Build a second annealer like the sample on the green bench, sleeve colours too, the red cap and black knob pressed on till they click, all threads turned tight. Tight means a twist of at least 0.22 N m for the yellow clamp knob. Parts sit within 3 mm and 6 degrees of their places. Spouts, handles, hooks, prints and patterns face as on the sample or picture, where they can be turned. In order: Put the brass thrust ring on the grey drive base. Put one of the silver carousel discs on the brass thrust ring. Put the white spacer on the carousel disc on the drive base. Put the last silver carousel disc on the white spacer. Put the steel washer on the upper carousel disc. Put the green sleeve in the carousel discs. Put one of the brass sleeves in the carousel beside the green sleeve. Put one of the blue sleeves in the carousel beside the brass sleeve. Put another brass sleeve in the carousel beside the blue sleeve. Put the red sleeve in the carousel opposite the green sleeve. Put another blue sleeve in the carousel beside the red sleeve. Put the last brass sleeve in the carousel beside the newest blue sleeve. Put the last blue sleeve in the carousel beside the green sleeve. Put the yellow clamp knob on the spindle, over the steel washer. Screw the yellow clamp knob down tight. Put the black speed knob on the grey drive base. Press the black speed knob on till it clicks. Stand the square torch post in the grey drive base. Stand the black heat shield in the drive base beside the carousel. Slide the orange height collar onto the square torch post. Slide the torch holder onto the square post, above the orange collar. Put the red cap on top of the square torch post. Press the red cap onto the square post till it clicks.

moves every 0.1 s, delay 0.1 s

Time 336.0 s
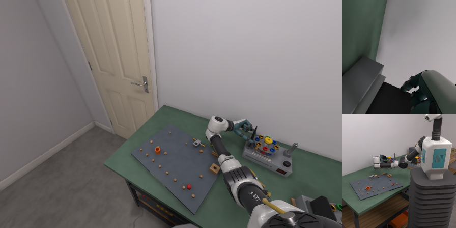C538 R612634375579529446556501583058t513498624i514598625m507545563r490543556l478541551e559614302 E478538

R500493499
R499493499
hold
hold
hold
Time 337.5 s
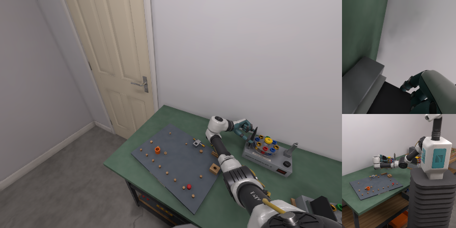C538 R612635375579529446556501583058t516498625i515598626m507545563r490543556l478541551e558614302 E478538

hold
R499500499
R499502499
R499504499
R500504498
R500502498
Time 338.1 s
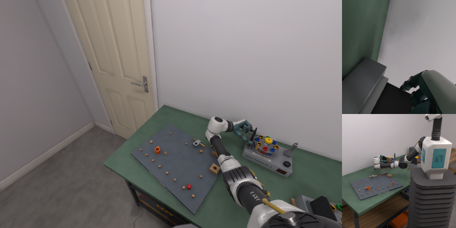C538 R612636375579529446556501583058t516498625i515598626m507545563r490543556l478541551e558614302 E478538

Rt498522500
R499499499
hold
R499498499
Rt500511501i500490502
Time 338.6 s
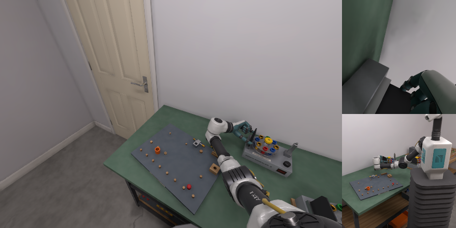C538 R612638375579529446556501583058t515499624i515598626m507545563r490543556l478541551e558614302 E478538

Rt501500500i501500500
Rt500498500i500502500
Rt500496500i500503499
Rt499490499i500506499m500499503r500499502l500499501
Rm500499507r500496504l500498505
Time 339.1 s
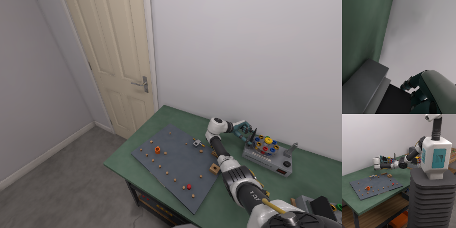C538 R612638375579529446556501583063t516496624i515601625m507545563r490543556l478541551e558614302 E478538

Rt500495499m500498507r500499505l501498505
Rt500499500m500500506r500499503l501498504
Rm500500505r500501504l501500504
hold
Rr500501503l500500503
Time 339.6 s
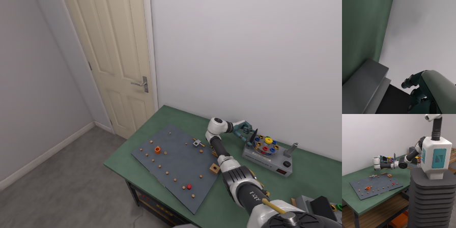C538 R612638375579529446556501583072t515488623i516606623m507543572r490541561l479539557e558614302 E478538

Rr500500502
hold
Rr500499501
Rr500499501
hold
Rm500500501
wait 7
R497497500
R491497504
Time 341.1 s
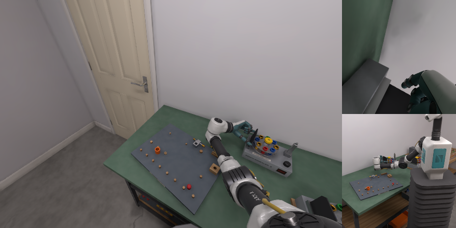C538 R612638375579529446556501583072t515487623i516606623m507543575r490540566l478539560e558614302 E478538

R485494508501499502500
R480490511503497504500
R478484513505495508500
R477481513507494511500
R480481511507494512500
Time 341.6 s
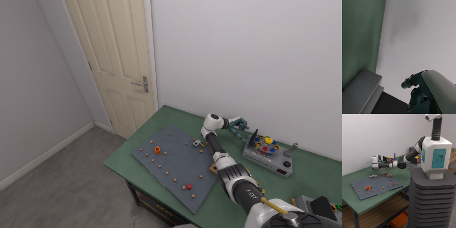C538 R604634380579536451552502585072t515487623i516606623m507543575r490540566l478539560e554614304 E478538

R486486507505495509500
R492491503503497505500
hold
hold
R499498499
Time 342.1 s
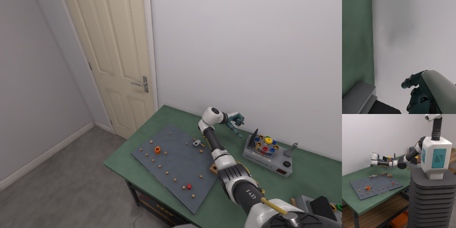C538 R599631384577548458547502588072t515487623i516606623m507543575r490540566l478539560e554614304 E478538

hold
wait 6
Ri501500500m499500503
Ri503500501m499504520
Ri506500501m498522540
Ri507500501m500547545
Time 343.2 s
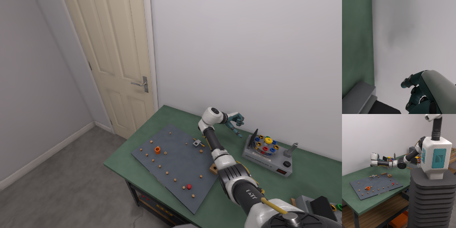C538 R599630384577548458547502588072t515487623i517606624m506543581r490540566l478539560e554614304 E478538

Rm500550528
Rm502542509
hold
hold
R495498498501498502500t500505502i500495501m500494500
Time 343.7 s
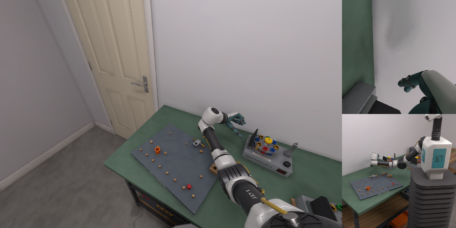C538 R599630384577548458547502588096t515487623i524605625m506605625r490540566l478539560e554614304 E478538

R489499496502496503500t500512502i500488501m500488500
R479500494502492505500t500511501i500489500m500488500
R469501492503488507500t500511500i500493499m500488500
R461500491504485509500t500507500i500492499m500488500
R457501490504484510500i500489500m500488500
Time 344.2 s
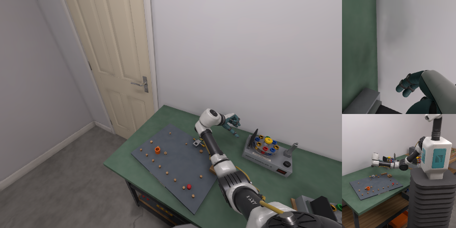C538 R593631383578553466539502592077t515500626i523592626m506591625r490540566l478539560e554618299 E478538

R457501490503483511500t500504498i500489500m500488500
R457502490502483511500t500509499i500489500m500495500
R457502490502483511500t500511500i500495500m500495500
R456502490501483512500t500506500i500499500m500499500
R456502491501483512500t500504500i500497499m500495499
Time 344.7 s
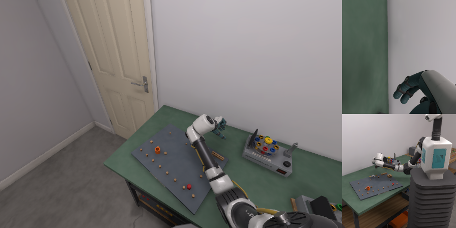C538 R570633379572569493509501600049t515513624i523576626m506576625r490540566l478539560e551626288 E478538

R457502491500483512500t500503500i500498500m500499500
R457503491499483512500t500504500
R457502492499483512500t500505500i500499500m500499500
R457502492498483511500t500511499i500494499m500495499r500500498l501501498
R457502492498483511500t500501500i501500500m500501500r500500501l501500500
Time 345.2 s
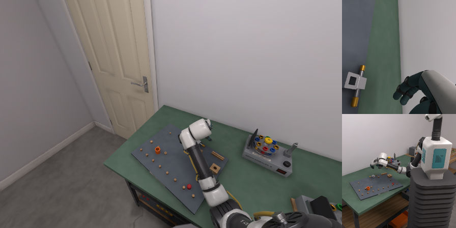C538 R550636377557581511481501598040t515519624i523574625m506573625r490540566l478539560e545630281 E478538

R457502492497483511500i500502500r500500501
R457503492496483511500l500500501
R457503492495482511500
R457502493495482511500
R457502493494483511500
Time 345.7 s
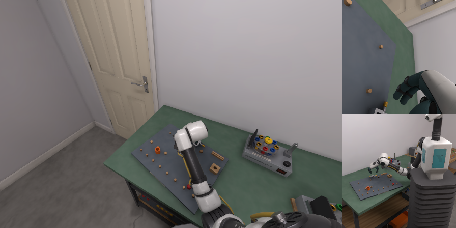C538 R529638374538591519454501589041t515519624i523575625m506575625r490540566l479539560e538631277 E478538

R458503493494483510500
R457503493493483510500
R458503493493483509500
R457503493492483509500
R457503494492482508500
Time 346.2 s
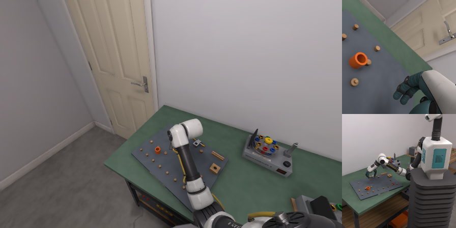C538 R510640371520597517433500574041t515519624i523575625m506575625r490540566l479539560e531630279 E478538

R456503494491482508500
R457503494491483508500
R459503494491484507500
R463502495492486505500
R472501496494489504500
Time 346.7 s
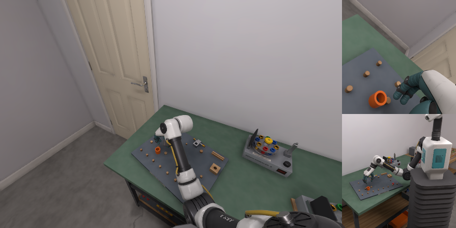C538 R490642368504600507415500553041t515519624i523575625m506575625r490540566l479539560e523627285 E478538

R482500497496493503500
R492499498498496502500
R497499498
hold
hold
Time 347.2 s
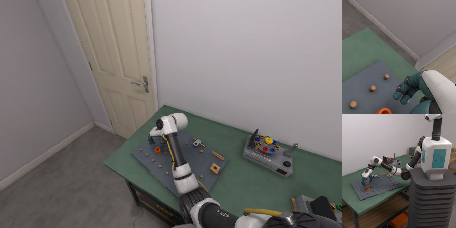C538 R482643367499600500409499542041t515519624i523575625m506575625r490540566l479539560e520624288 E478538

hold
hold
R500499500
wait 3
R499504499500500499500
R499510499
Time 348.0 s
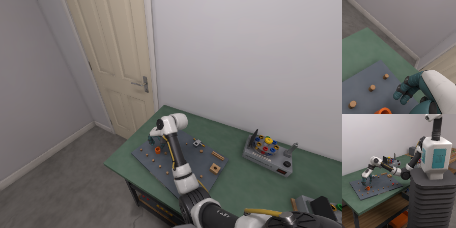C538 R482644368499600500410499543041t515519624i523575625m506575625r490540566l479539560e520624288 E478538

R499518499
R499521499
R500520499
R500516498
R500509498
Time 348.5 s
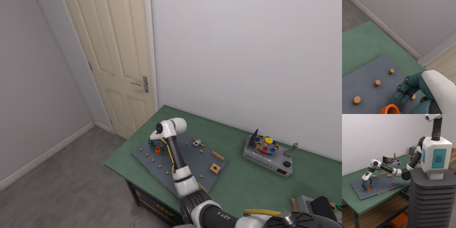C538 R481652368500600500410500543041t515519624i523575625m506575625r490540566l479539560e521625286 E478538

hold
R499499499
hold
hold
Rt500506500i500496500m500495500
hold
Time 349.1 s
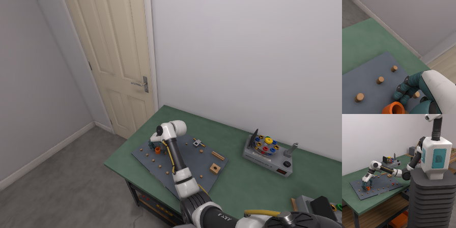C538 R482654368500600500410500543041t515519624i523575625m506575625r490540566l479539560e521626285 E478538

Ri500496500m500495500
Rt500504500i500496500m500495500
Rt500504500i500496500m500495500
Rt500504500i500496500m500495500
Rt499499500i500496500m500495500
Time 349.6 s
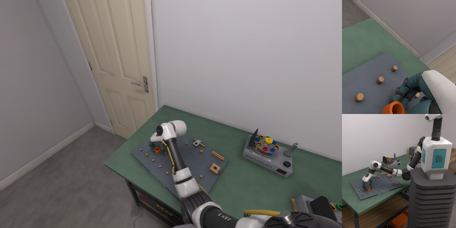C538 R482654368500600500410500543026t516526625i524568625m506566625r490540566l479539560e521626285 E478538

Rt500504499i500499500m500499499
Rt501513497i499496499m500496498r500500498l500500498
Rt502522494i499493498m500493497r500500497
Rt502521493i499491497m500491496r500500497l501500497
Rt501521493i499489497m500489496r500500497
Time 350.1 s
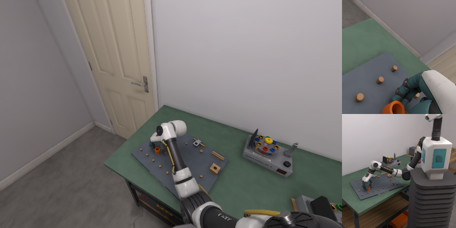C538 R482654368500600500410500543023t516529624i524567625m506565625r490540564l479539558e521626285 E478538

R499494499t501520494r500500497l501501497
R499488499r500500497
R503477502500502500500r500500497l500500498
R509468508500504500500r500501497l500500498
R520464518500507500500
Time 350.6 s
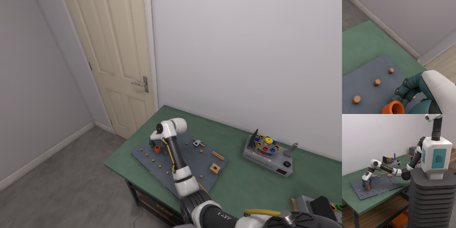C538 R482649368500600500410500544022t516529624i524567625m506565625r490540560l479540554e521625286 E478538

R531469528500510500500r500501498l500501498
R540474536500513500500
R542477539500515500500r499501498
R541478539500515500500
R541477539501514500500l500501499
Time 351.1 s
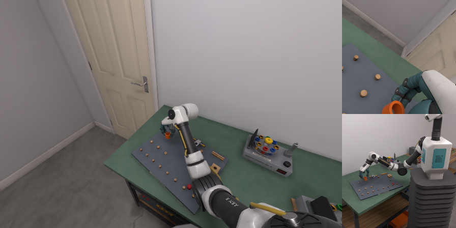C538 R498636383500600500420500560022t516529624i524567625m506565625r490542557l479541552e531620298 E478538

R542477539501514499500
R543477539501515499500
R542478538500515500500
R542478539500515500500
R542477539501514500500
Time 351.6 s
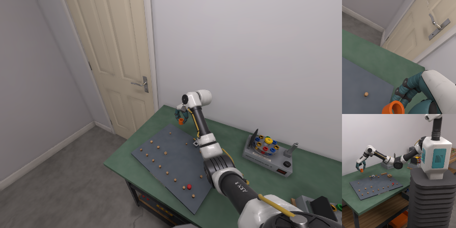C538 R518627402500600499436500577022t516529624i524567625m506565625r490542556l478542551e542609310 E478538

R542477539501514499500
R541477537501514499500
R537479534501514500500
R531482528501512500500
R522487520501508500500
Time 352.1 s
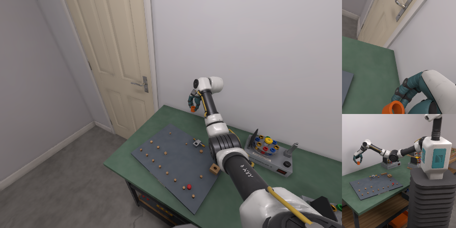C538 R537618420499600500455500589022t516529624i524567625m506565625r490542556l478542551e546593322 E478538

R512491511501504499500
R505495503
R500497499
hold
hold
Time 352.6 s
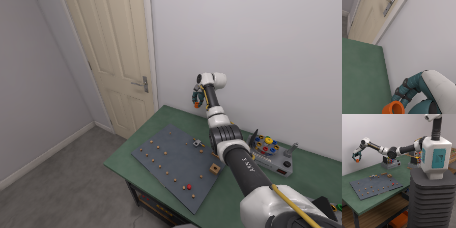C538 R542615424500600500460500592022t516529624i524567625m506565625r490542556l478542551e546585326 E478538

Rt503520494i498489497r500501500
hold
hold
hold
hold
Rt500521493m500491497 B500500497
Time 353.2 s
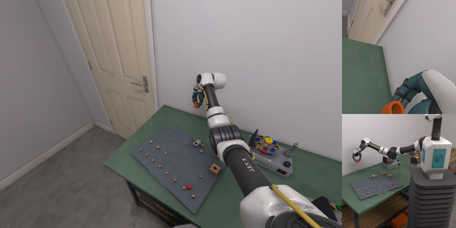C538 R542615424500600500460500592022t517528624i524567625m506564625r490543556l478542551e545585325 E478538

B500500488
B500500475
R500497497 B500500462
B500500449
B500500438
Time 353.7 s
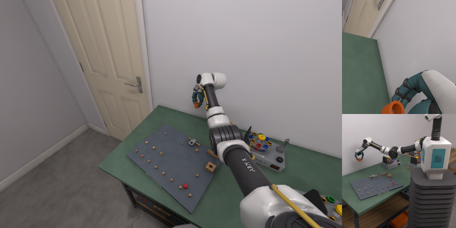C538 R542615424500600500460500592022t516529624i524567625m507565625r490543556l478542551e546585325 E478538

B500500430
B500500424
B500500421
B500500419
B500500421
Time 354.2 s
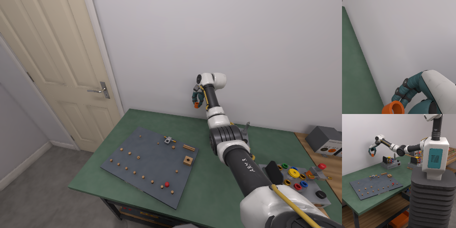C538 R542615424500600500460500592022t516529624i524567625m507565625r490543556l478542551e546586325 E478538

B500500423
B500500430
B500500438
B500500449
B500500460
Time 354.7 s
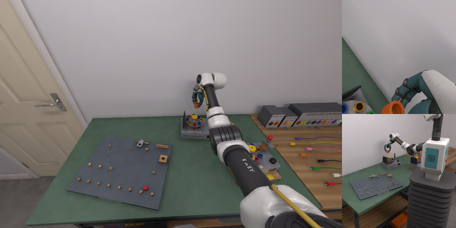C538 R542615424500600500460500592022t516529624i524567625m507565625r490543556l478542551e545586325 E478538

B500500474
B500500487
hold
hold
R503501497 B500500500
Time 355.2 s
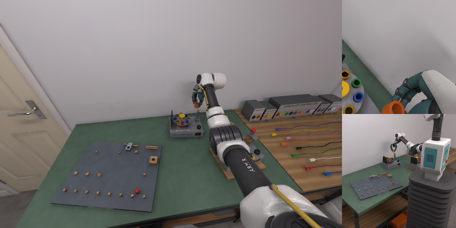C538 R542615424500600500460500592022t516529624i524567625m507565625r490543556l478542551e545586326 E478538

R507504496500501500500
R511509495500502500500
R510511495500502500500
R506512496
R502509498
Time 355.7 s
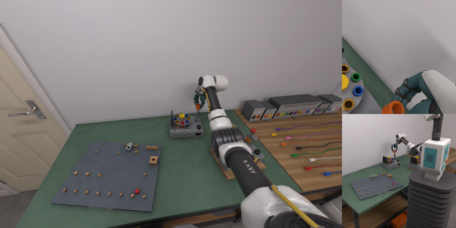C538 R545619423500600500462500592022t516529624i524567625m507565625r490543556l478542551e548588324 E478538

R499507498
R499505498
R499502498
hold
hold
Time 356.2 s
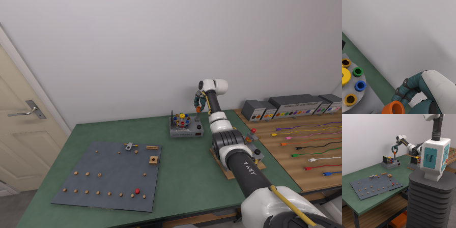C538 R546623423500600500462500592022t516529624i524567625m507565625r490543556l478542551e548589323 E478538

R500498498
hold
hold
R500497498
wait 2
R500498498
